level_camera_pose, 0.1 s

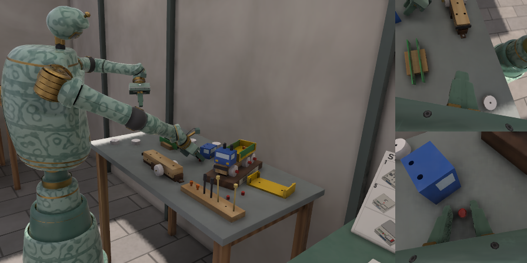R 39 638 1554, 59 71 38, 54 0 -84, 30. L -288 432 1771, 16 77 -62, -97 1 -25, 0. Base. Camera 658, 1 31 95, 100 -4 0
R510659639559571538554500416030 L428608693516577438403501475000 B500500500

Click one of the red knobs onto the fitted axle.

R510660638559571538554500416030
